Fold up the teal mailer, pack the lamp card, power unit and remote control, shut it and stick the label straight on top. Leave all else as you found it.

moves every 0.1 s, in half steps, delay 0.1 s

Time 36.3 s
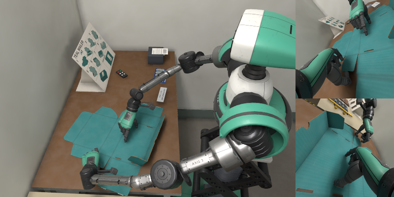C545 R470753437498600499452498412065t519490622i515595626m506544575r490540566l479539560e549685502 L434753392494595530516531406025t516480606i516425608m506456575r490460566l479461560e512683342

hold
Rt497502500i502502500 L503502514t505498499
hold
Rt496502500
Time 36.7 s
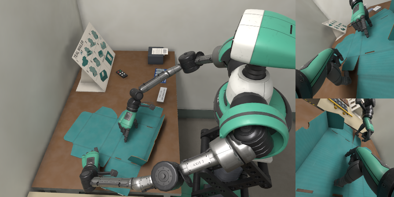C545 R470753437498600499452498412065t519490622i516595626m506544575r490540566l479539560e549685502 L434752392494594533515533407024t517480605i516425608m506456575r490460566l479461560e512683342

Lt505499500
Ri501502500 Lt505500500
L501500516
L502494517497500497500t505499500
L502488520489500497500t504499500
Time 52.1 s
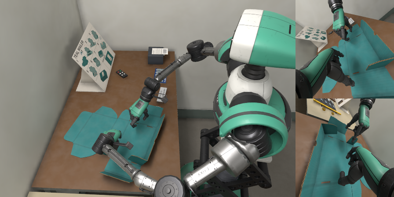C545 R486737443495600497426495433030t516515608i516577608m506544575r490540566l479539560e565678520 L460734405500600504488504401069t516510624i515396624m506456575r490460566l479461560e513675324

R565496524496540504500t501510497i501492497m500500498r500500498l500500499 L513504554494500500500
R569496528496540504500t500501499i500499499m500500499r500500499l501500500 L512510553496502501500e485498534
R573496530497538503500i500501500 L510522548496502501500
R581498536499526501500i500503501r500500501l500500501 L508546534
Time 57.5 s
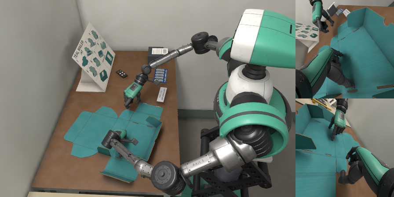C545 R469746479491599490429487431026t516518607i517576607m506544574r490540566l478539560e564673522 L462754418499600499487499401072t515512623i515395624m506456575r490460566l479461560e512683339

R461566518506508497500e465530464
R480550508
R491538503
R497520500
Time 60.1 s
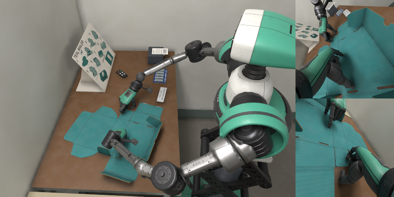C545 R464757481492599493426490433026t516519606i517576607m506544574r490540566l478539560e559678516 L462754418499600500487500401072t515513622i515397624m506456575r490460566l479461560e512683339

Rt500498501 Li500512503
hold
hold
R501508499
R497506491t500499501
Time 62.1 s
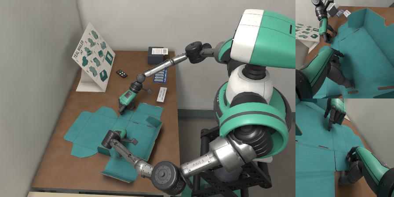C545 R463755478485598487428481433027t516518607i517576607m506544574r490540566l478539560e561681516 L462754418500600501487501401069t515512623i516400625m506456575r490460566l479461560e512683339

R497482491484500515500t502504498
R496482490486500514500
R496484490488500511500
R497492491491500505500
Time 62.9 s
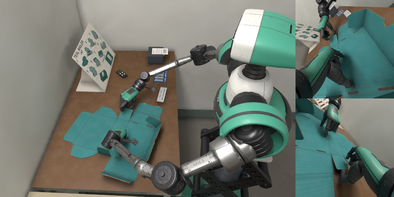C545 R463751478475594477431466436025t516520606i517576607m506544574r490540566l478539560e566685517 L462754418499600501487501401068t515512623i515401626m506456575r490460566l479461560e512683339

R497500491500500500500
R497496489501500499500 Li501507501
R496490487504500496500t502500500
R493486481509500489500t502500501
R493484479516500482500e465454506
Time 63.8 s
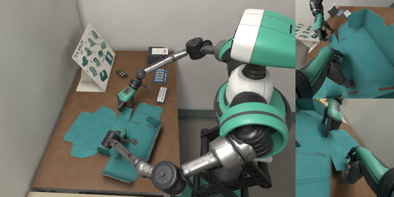C545 R462747475491599492427488433027t515518607i517576607m506544574r490540566l478539560e556673517 L462754418499600501487501401068t515512623i515401625m506456575r490460566l479461560e512683339

R492494474522500476500
R492494474522500476500
R493496473522500476500t504502500
R492498472522500476500
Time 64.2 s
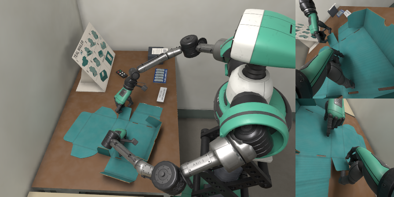C545 R461745473507600506427510432027t516518606i517576607m506544574r490540566l478539560e547668512 L462754418499600501487501401068t515512623i515401625m506456575r490460566l479461560e512683339

R489498474525500476500t501501500
R489494474523500478500t498500500
R489496471520500481500t497499500
R488498467516500485500
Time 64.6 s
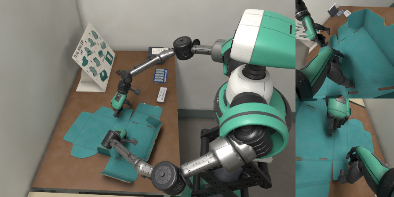C545 R461744467523595521430531436025t518519606i517576607m506544574r490540566l478539560e538665501 L462754418499600501487501401068t515512623i515401625m506456575r490460566l479461560e512683339

R484498463504502496500
R481498460491506508500e495498491
R481502463481508521500e510502516
R481504466477510528500
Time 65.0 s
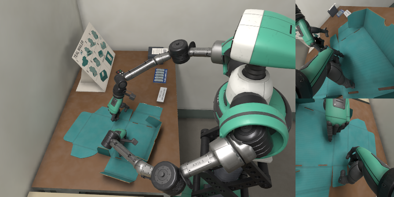C545 R458743460524595521429532437026t516519606i517576607m506544574r490540566l478539560e535665498 L462754418499600501487501401068t515512623i515401625m506456575r490460566l479461560e512683339

R481510466475514529500
R482516464475516529500
R482524467478518529500
R484530471478516529500
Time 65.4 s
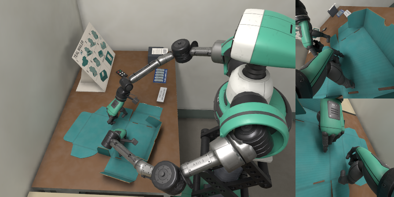C545 R453745452504600504419506442026t516519606i517576607m506544574r490540566l478539560e540669502 L462754418499600501487501401068t515512623i515401625m506456575r490460566l479461560e512683339

R489534477480514528500
R492532483483510525500
R496526490487506518500
R496518496493502510500
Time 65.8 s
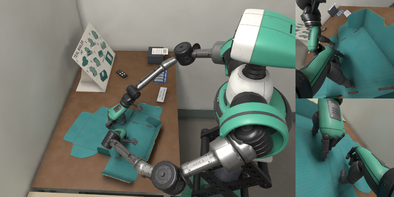C545 R451751447486599491415483449026t516519606i517576607m506544574r490540566l478539560e544675503 L462754418499600501487501401068t515512623i515401625m506456575r490460566l479461560e512683339

R497512497497500506500
R499502501
R505466523499496501500
R515428547497492503500
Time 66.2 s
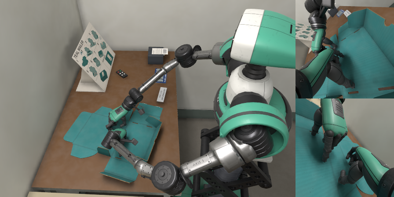C545 R451752447482598489416479450026t516519606i517576607m506544574r490540566l478539560e545675505 L462754418499600501487501401068t515512623i515401625m506456575r490460566l479461560e512683339

R527414568497488506500
R541426580496484504500
R553450585497478500500
R566472583500472497500
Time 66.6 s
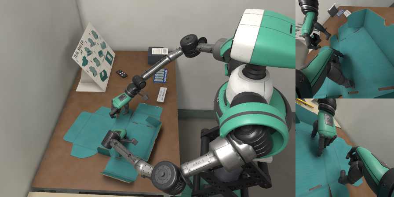C545 R457736461479597486422475443026t516519606i517576607m506544574r490540566l478539560e557667520 L462754418499600501487501401068t515512623i515401625m506456575r490460566l479461560e512683339

R576492582502468496500
R580504581503466494500e569498537
R579524574504468493500
R575540567507472493500
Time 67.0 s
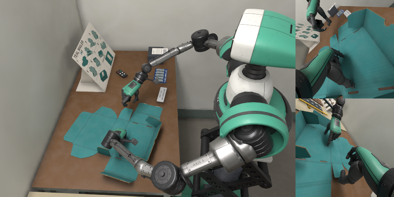C545 R474735477485598485435479427026t516519606i517576607m506544574r490540566l478539560e571667527 L462754418499600501487501401068t515512623i515401625m506456575r490460566l479461560e512683339

R574562560509474492500
R568570554509476492500
R557570542509480492500
R540560531507486493500
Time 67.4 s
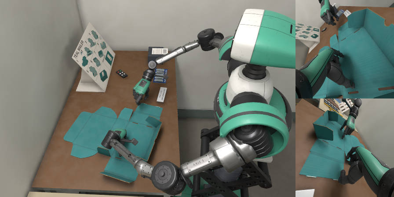C545 R489747489492599489448486416026t516519606i517576607m506544574r490540566l478539560e577669529 L462754418499600501487501401068t515512623i515401625m506456575r490460566l479461560e512683339

R521550516
R506540506
R499524501
hold
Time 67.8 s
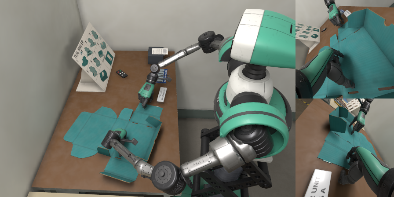C545 R494757492495599491451489413026t516518606i517576607m506544574r490540566l478539560e577672527 L462754418499600501487501401068t515512623i515401625m506456575r490460566l479461560e512683339

Lt499496500
hold
hold
Lt499495501
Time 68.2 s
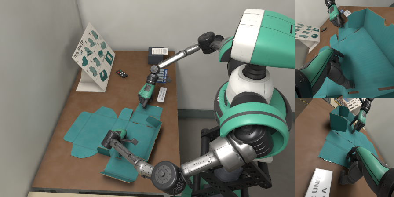C545 R494757492495599491451490413026t516519606i517576607m506544574r490540566l478539560e577672527 L462754418499600501487501401069t515512622i515401625m506456575r490460566l479461560e512683339

Lt499496501
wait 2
R485470495499504501500e498482507 Lt499495501
R466440488499510501500
R433444476497518503500 Lt499496501
R407476464494528503500
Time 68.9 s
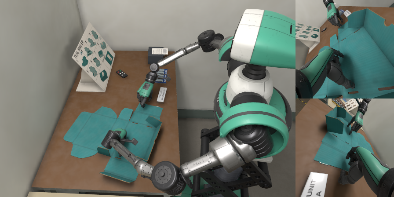C545 R489749490493599491447489416026t516518606i517576607m506544574r490540566l478539560e575669528 L462754418499600501487501401068t515512622i515401625m506456575r490460566l479461560e512683339

R389492457493532504500
R392498460493532504500e434514463
R419514470494524506500
R449534482493516507500
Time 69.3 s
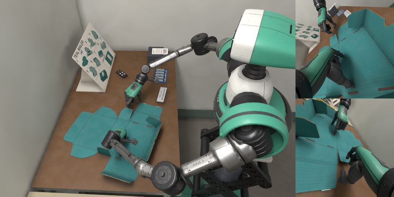C545 R468747482489599488431483429026t516518606i517576607m506544574r490540566l478539560e562673521 L462754418500600501487501401068t515512623i515401626m506456575r490460566l479461560e512683339

R475542483493508507500
R486536480496504507500
R488518470
R485498464
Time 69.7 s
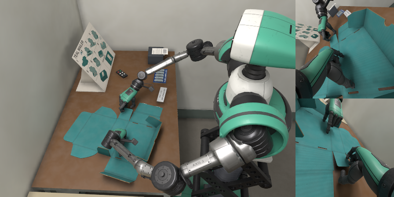C545 R463754478484597485429478434026t516518606i517576607m506544574r490540566l478539560e560679517 L462754418499600501487501401068t515512623i515401625m506456575r490460566l479461560e512683339

R485474461501500499500
R487462466504500496500
R487458466510500487500
R487466463519500479500e448440486
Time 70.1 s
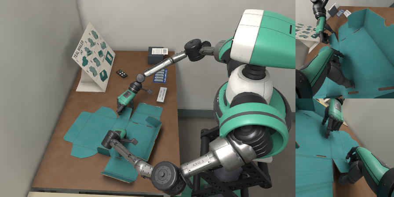C545 R461749471485598486428480433026t516518607i517576607m506544574r490540566l478539560e556673516 L462754418499600501487501401068t515512623i515401625m506456575r490460566l479461560e512683339

R485474461525498474500e436438470
R484484463527500471500
R481490460529502469500
R478494454527504474500
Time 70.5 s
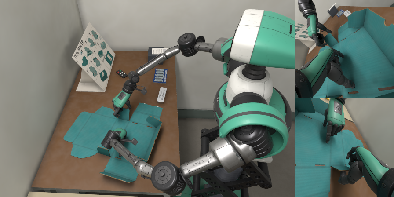C545 R459744464504600503427504432026t516518607i517576607m506544574r490540566l478539560e542663508 L462754418499600501487501401068t515512623i515401625m506456575r490460566l479461560e512683339

R478500451516508485500t501501500
R478506454501514499500
R478514460488518514500
R481520463483518525500
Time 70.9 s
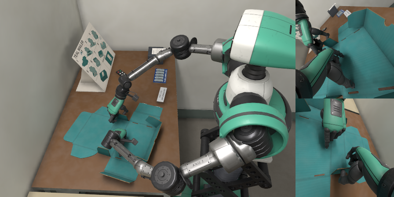C545 R454744455512599509423515438026t516518607i517576607m506544574r490540566l478539560e536662500 L462754418499600501487501401068t515512623i515401625m506456575r490460566l479461560e512683339

R485528470480516531500
R488532473478514529500t500501499
R489532480481512526500
R492528486484508521500 Lt500496500
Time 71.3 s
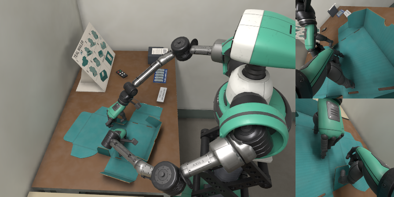C545 R451749448492600495416490447026t516519606i517576607m506544574r490540566l478539560e539667502 L462754418499600501487501401068t515512623i515401625m506456575r490460566l479461560e512683339

R496522493491504514500e508518500
R496516496496502507500t501500500
R497510497497500503500 Lt499495501
R499502501497500503500
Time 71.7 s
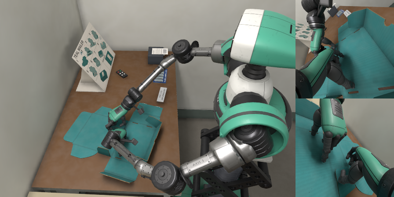C545 R450753446483598490416480450025t517519606i517576607m506544574r490540566l478539560e540670502 L462754418499600501487501401069t515512622i516401625m506456575r490460566l479461560e512683339

R505466523498496504500t500499501
R516428548498492504500t500499501
R525414570496488504500t499499501e544440574
R539426579494484503500e569476578 Lt499496501
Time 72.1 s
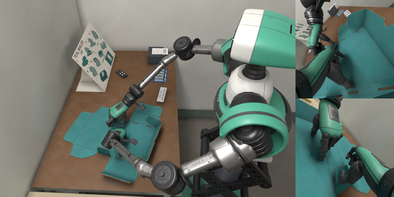C545 R452743452480597488419477447026t517519607i517576607m506544574r490540566l478539560e545662512 L462754418500600501487501401068t515512622i516401625m506456575r490460566l479461560e512683339

R555450583497478500500e586508573
R568470585501472499500e589520561
R575490584503468497500e582520548
R578502581503466494500e571514537
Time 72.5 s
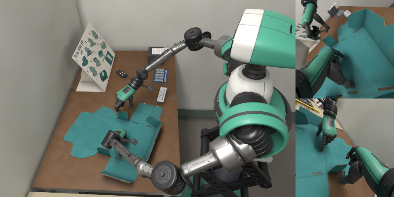C545 R465734469481597485428476435026t516518607i517576607m506544574r490540566l478539560e563664524 L462754418499600501487501401068t515512623i515401625m506456575r490460566l479461560e512683339

R578522575504468493500e559510527
R576540568506470492500e548508518
R574560560509474492500e537510512
R568570554509476492500e525512506
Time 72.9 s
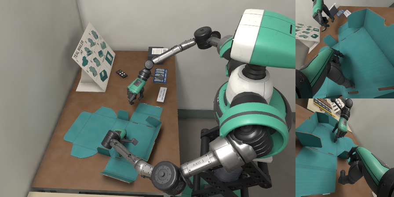C545 R481740483489598486442482421026t516518607i517576607m506544574r490540566l478539560e574666529 L462754418499600501487501401068t515512623i515401625m506456575r490460566l479461560e512683339

R556570541507482493500
R539560532506486494500 Lt500496500
R521550516504492496500
R506540506
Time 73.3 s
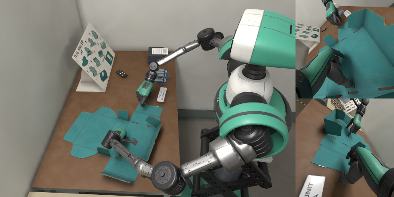C545 R492753491494599490451489413026t516518607i517576607m506544574r490540566l478539560e576669528 L462754418499600501487501401068t515512622i515401625m506456575r490460566l479461560e512683339

R499524501
hold
hold
hold
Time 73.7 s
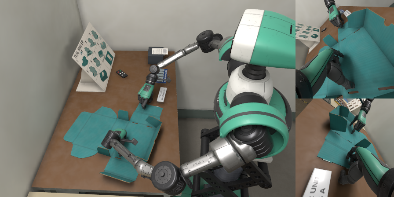C545 R493757492495599491452490413026t516519606i517576607m506544574r490540566l478539560e575670528 L462754418499600501487501401069t515512622i515401625m506456575r490460566l479461560e512683339

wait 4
R496504490
R493504481
R491504476
R489502477
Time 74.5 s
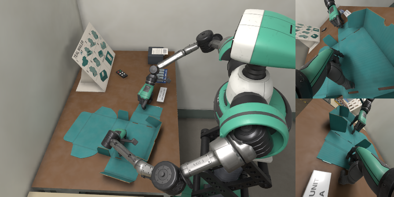C545 R492757489495599491452490413026t516518606i517576607m506544574r490540566l478539560e574671527 L462754418499600501487501401069t515512622i515401625m506456575r490460566l479461560e512683339

R493502484
hold
hold
Rt500502500
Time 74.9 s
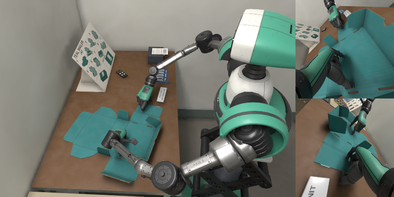C545 R492757488495599491452490413027t516517607i517576607m506544574r490540566l478539560e574671527 L462754418499600501487501401068t515512622i515401625m506456575r490460566l479461560e512683339

hold
R497504494497500500500t500502499
R496502493494500503500
R497496494486500508500
R497490494477500511500t501503499
R497486494477500511500
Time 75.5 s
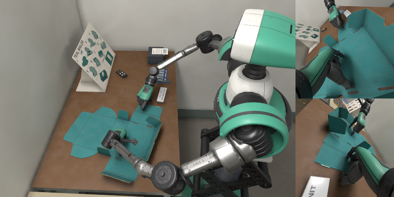C545 R492756488491599485452483414027t515517607i517576607m506544574r490540566l478539560e576672527 L462754418499600501487501401068t515512622i515401625m506456575r490460566l479461560e512683339

R496484493480502511500
R495482491483502508500
R495484491484500507500t501504498
R495488491
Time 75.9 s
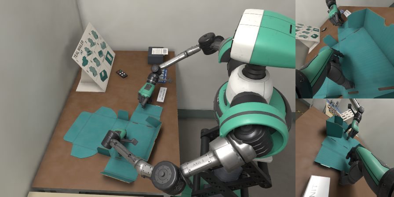C545 R492753488485595473454469417028t516517607i517576607m506544574r490540566l478539560e579674527 L462754418499600501487501401068t515512622i515401625m506456575r490460566l479461560e512683339

Rt501504498 Lt500496501
R495498489
hold
Rt501503499 Lt501496501
